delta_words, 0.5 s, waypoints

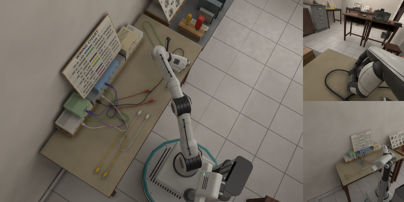R 318 1971 990, 19 90 40, 90 0 -43, 5, tips 25 47 154, 25 83 156, 9 64 89, -15 62 79, -32 59 72. Base. Camera 1973, 5 94 33, 100 -6 0

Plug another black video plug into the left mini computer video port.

R right 8 down 3 away 1 tipaway 0 close 5t501505499i501495498m500500500r501500499l500500500 B500500500
